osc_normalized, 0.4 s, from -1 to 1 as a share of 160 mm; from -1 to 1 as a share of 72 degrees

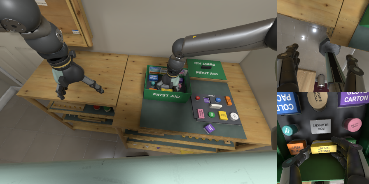R 541 -195 926, 0 1 -100, -16 -99 -1, 63, tips 0 -39 145, 23 31 146, 0 42 147, -23 31 146. L 408 210 1142, 0 0 -100, 0 -100 0, 126, tips 0 76 145, 23 -74 147, 0 -74 147, -23 -74 147. Base. Camera 126 -3 1549, 55 -3 -83, -5 -100 0

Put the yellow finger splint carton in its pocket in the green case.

[-0.018, 0.026, -0.030, -0.007, 0.001, -0.007, 0.23, 0.000, -0.029, 0.006, 0.000, 0.008, 0.000, 0.000, 0.011, 0.006, 0.000, 0.008, 0.000, 0.000, 0.000, 0.000, 0.000, 0.000, 0.000, -1.00, 0.000, 0.000, 0.000, 0.000, 0.000, 0.000, 0.000, 0.000, 0.000, 0.000, 0.000, 0.000, 0.000, 0.000, 0.000]
